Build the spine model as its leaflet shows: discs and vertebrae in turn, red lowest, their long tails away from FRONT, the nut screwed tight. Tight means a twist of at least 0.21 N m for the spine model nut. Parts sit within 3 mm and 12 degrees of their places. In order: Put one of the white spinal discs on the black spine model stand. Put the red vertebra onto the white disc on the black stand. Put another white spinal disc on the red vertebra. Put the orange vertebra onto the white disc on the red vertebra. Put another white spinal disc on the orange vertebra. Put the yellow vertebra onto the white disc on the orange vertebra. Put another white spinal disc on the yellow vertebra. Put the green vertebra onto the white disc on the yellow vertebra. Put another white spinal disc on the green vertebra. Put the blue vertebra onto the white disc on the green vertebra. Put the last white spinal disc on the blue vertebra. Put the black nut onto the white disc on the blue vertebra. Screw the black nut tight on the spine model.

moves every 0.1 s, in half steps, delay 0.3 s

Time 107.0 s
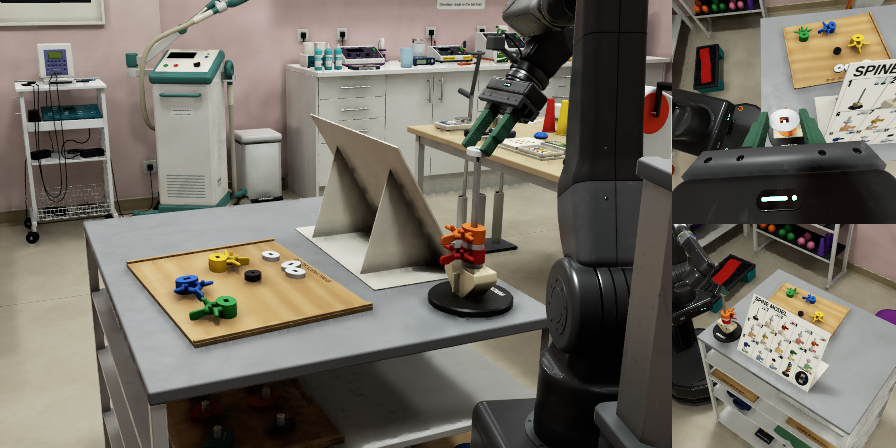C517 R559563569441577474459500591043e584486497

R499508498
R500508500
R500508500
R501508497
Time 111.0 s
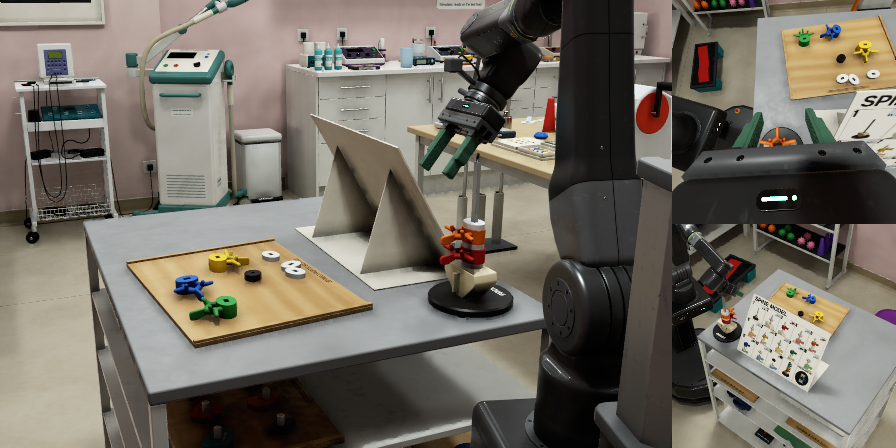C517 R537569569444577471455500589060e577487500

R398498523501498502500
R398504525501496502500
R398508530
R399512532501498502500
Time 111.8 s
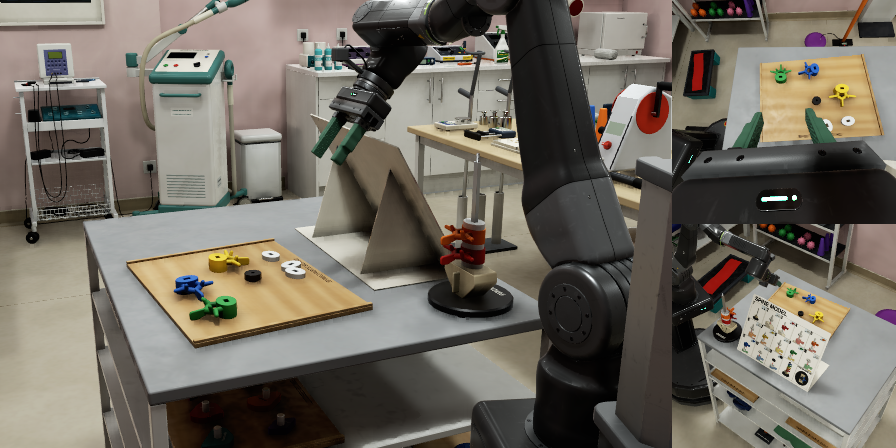C517 R491569580445577468450500587060e557497517

R415546542503504501500
R422554542
R429562544501504502500
R436572545501504502500
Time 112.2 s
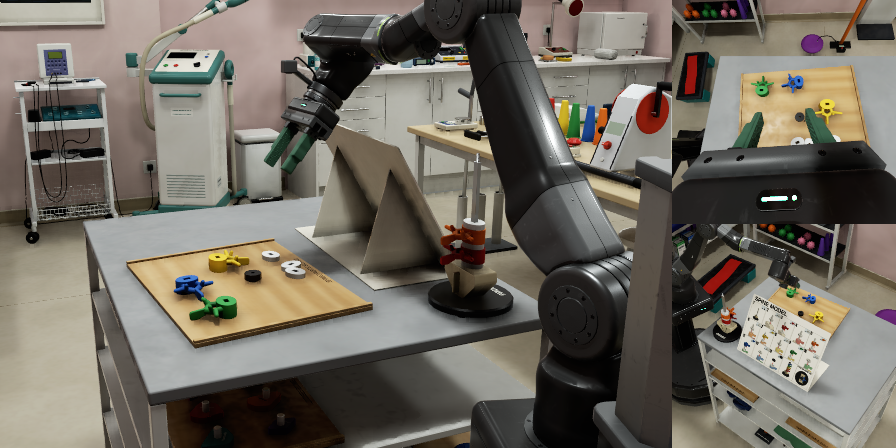C517 R470576588446578468450501587060e543508528

R441578543501504502500
R446580539501504502500
R454582536501504502500
R463580531
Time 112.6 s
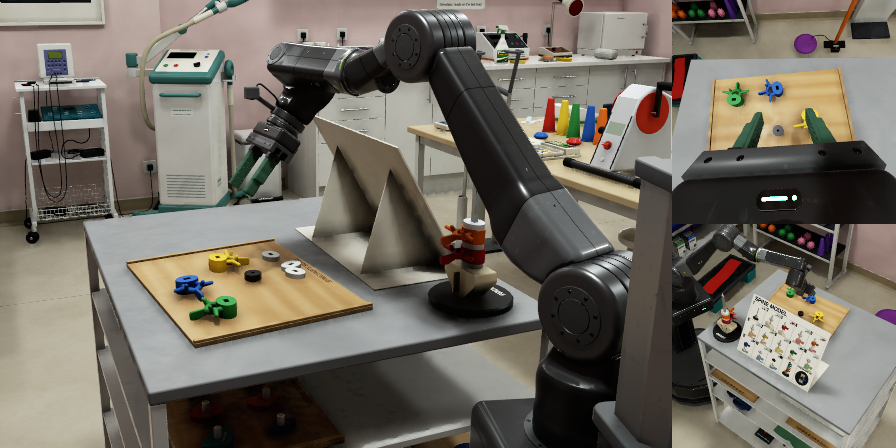C517 R454591598445578470452500588060e532524538

R476564522501502502500
R487544511
R497524503501502502500
R502512499
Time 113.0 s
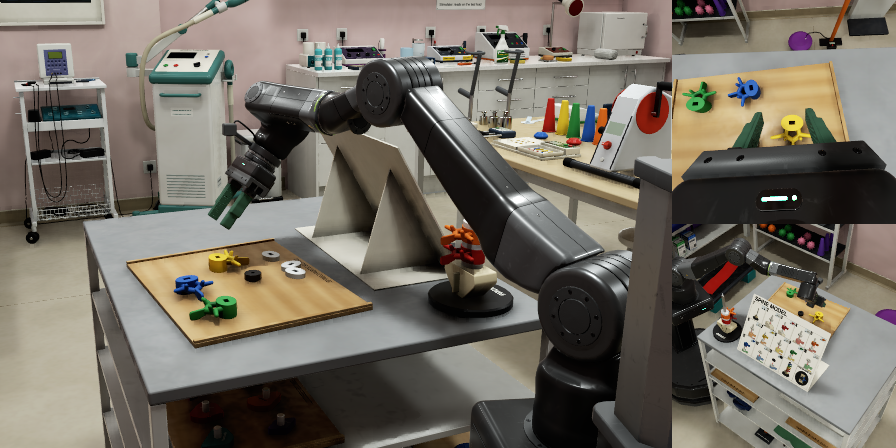C517 R444608605444577470454500589060e524539545

hold
R502500499
hold
hold
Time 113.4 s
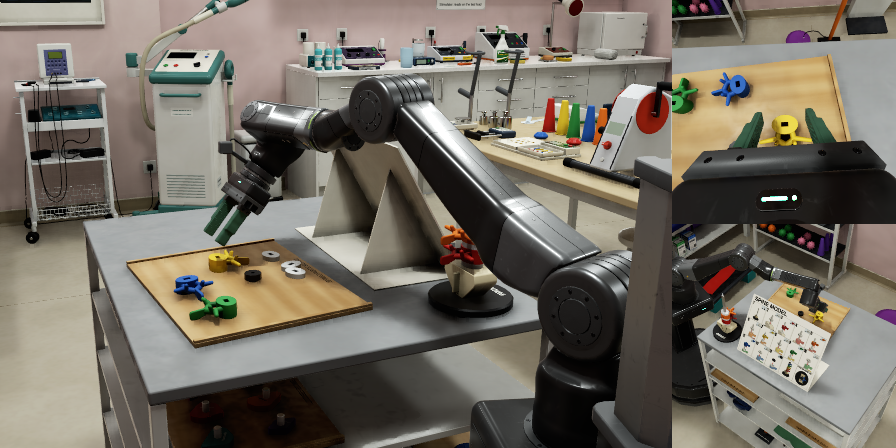C517 R442613606443577471454500589060e523541546

hold
hold
R504496499
hold
R504496499
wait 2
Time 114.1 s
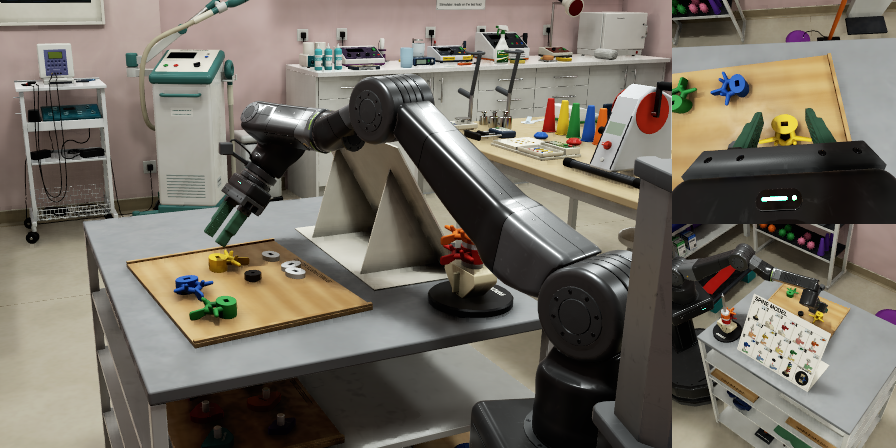C517 R443613606443577471454500589060e523541546

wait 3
R501510497500502500500
R500524496
R500540496500502500500
R503546497
R503536497
R503520497
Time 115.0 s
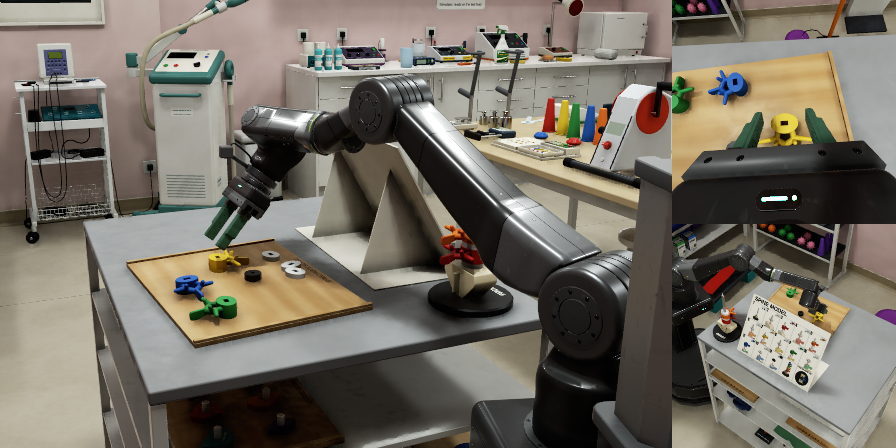C517 R442617606443577471455500590060e523543547

R501508497
R502500499
hold
R504496499500500500460
